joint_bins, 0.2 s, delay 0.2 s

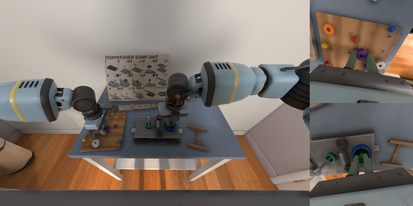R joints 122 25 -105 107 -86 77 -106, 446 -72 77, 0 1 -100, 11 -99 -1, 14. L joints 125 51 -117 115 89 -70 -26, 440 248 29, 0 0 -100, -100 -1 0, 29. Torso joints 436. Base. Head 0 46. Camera 178 0 488, 69 0 -72, 0 -100 0

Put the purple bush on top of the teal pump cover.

128 128 128 128 128 128 128 20 128 128 128 128 128 128 128 49 128 128 128 128 128 128
